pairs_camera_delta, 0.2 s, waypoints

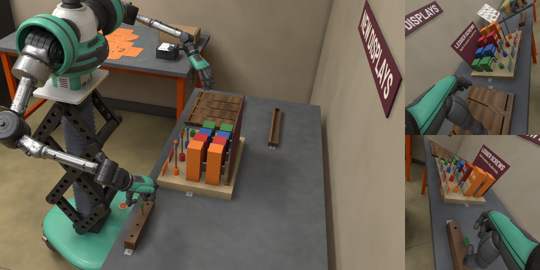R -196 216 1318, -1 78 62, 84 -34 43, 23, tips 16 20 106, 17 73 108, 6 43 74, -9 40 66, -21 39 59. L -18 -237 1873, 5 89 45, -57 -35 74, 96, tips 15 12 123, 21 -105 124, 4 -107 126, -13 -107 122, -28 -105 102. Base. Camera 1804, 5 -83 -56

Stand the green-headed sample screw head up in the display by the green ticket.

R: position x=+0 y=+0 z=+1 rotation rx=-0.1 ry=+0.0 rz=+0.0 thumb thumb_x=+0 thumb_y=+0 thumb_z=+0 index index_x=+0 index_y=+0 index_z=+0 middle middle_x=+0 middle_y=+0 middle_z=+0 little little_x=+0 little_y=+0 little_z=+0 | L: position x=+0 y=+0 z=+0 grip=-1 thumb thumb_x=+0 thumb_y=+0 thumb_z=+0 index index_x=+0 index_y=+0 index_z=+0 middle middle_x=+0 middle_y=+0 middle_z=+0 ring ring_x=+0 ring_y=+1 ring_z=+0 little little_x=+0 little_y=+0 little_z=+0 | base forward=+0 left=+0 turn_left=+0.0
